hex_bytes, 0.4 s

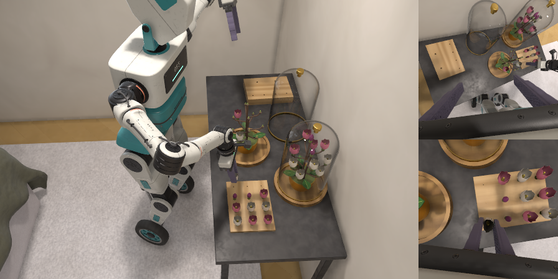R 88 1252 885, 21 98 -5, -24 0 -97, 25. L 103 891 1386, 21 90 -37, -16 -34 -93, 128. Base. Camera 1336, -1 75 66, 100 1 0

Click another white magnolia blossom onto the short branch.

9BD54F4478F7800347D90800800800800800800006800800800
